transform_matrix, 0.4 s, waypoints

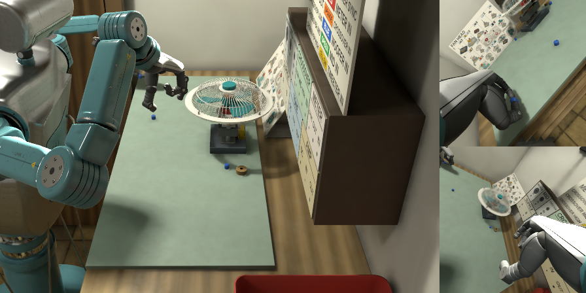R 468 -164 1145, 0 0 -100, 71 71 0, 40, tips 15 9 115, 15 84 117, 6 44 74. L 303 557 863, 0 0 -100, -99 17 0, 2, tips 18 -33 106, 18 -58 108, 6 -44 63. Base. Camera 573 -1144 1671, 1 84 -54, 100 -1 1
right matrix: -0.705 0.709 0.003 0.468 0.709 0.705 0.001 -0.164 -0.002 0.003 -1.000 1.145; gripper: 0.040; thumb: 0.015 0.009 0.115; index: 0.015 0.084 0.117; middle: 0.006 0.044 0.074
left matrix: -0.168 -0.986 0.001 0.303 -0.986 0.168 0.002 0.557 -0.002 -0.001 -1.000 0.863; gripper: 0.002; thumb: 0.018 -0.033 0.106; index: 0.018 -0.058 0.108; middle: 0.006 -0.044 0.063
base: 0.000 0.000 0.000

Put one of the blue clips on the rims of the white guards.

right gripper: 0.039
left matrix: -0.177 -0.984 0.001 0.310 -0.984 0.177 0.002 0.551 -0.002 -0.001 -1.000 0.962; gripper: 0.000; thumb: 0.018 -0.037 0.105; index: 0.019 -0.053 0.106; middle: 0.006 -0.045 0.063
